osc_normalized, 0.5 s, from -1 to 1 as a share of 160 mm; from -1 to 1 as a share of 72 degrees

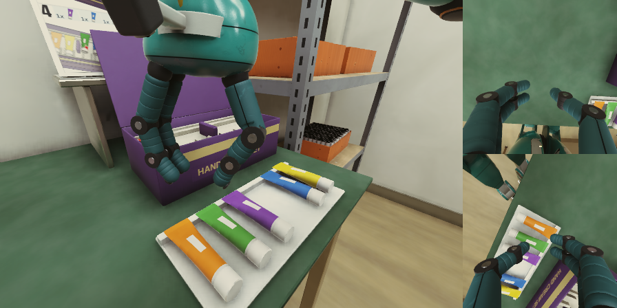R 356 -80 122, -1 9 -100, 64 76 6, 32, tips 0 -25 145, 12 24 147, -12 24 147. L 419 183 145, -1 0 -100, 32 -95 0, 31, tips 0 25 145, 12 -24 146, -12 -24 146. Base. Head -25 25. Camera 191 -39 215, 82 -38 -42, -42 -91 0

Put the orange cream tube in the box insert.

[-0.160, -0.010, -0.131, -0.003, -0.036, 0.464, 0.49, 0.000, 0.000, 0.000, 0.000, 0.000, 0.000, 0.000, 0.000, 0.000, 0.000, 0.000, 0.000, 0.000, 0.000, 0.000, 0.50, 0.000, 0.000, 0.000, 0.000, 0.000, 0.000, 0.000, 0.000, 0.000, 0.000, 0.000, 0.000, 0.000, 0.000]
